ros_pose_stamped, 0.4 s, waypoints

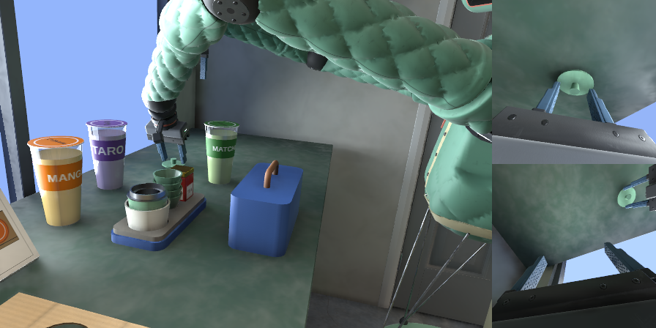R 939 -61 254, 0 0 -100, 0 100 0, 110. L 868 163 27, 5 -40 -91, 99 14 0, 52. Camera 285 1015 327, 36 -89 -29, -92 -40 6
right_pose: {position: {x: 0.9392, y: -0.0610, z: 0.2543}, orientation: {x: 0.000, y: -1.000, z: 0.001, w: 0.001}}
right_gripper: {position: 0.1100}
left_pose: {position: {x: 0.8682, y: 0.1626, z: 0.0269}, orientation: {x: 0.642, y: 0.738, z: -0.136, w: 0.156}}
left_gripper: {position: 0.0523}

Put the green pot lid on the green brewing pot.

right_pose: {position: {x: 0.9394, y: -0.0610, z: 0.2542}, orientation: {x: 0.000, y: -1.000, z: 0.001, w: 0.001}}
left_pose: {position: {x: 0.8681, y: 0.1617, z: 0.0270}, orientation: {x: 0.642, y: 0.738, z: -0.137, w: 0.156}}
left_gripper: {position: 0.0123}
